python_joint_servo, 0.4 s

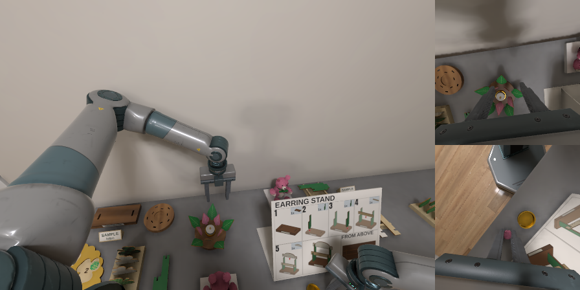R joints 80 49 -124 122 -121 60 113, 429 -265 14, 0 0 -100, 49 87 0, 19. L joints 96 41 -117 114 -96 67 -75, 536 207 152, 0 0 -100, 52 -86 0, 69. Torso joints 831. Base. Camera 136 34 751, 74 32 -60, 39 -92 0
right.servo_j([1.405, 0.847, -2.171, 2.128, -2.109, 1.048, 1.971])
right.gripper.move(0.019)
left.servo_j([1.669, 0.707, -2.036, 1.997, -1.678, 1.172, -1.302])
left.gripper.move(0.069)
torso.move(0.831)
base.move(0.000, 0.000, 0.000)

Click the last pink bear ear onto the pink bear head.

right.servo_j([1.492, 0.884, -2.151, 2.208, -2.032, 1.106, 1.958])
right.gripper.move(0.000)
left.servo_j([1.669, 0.708, -2.036, 1.998, -1.678, 1.172, -1.302])
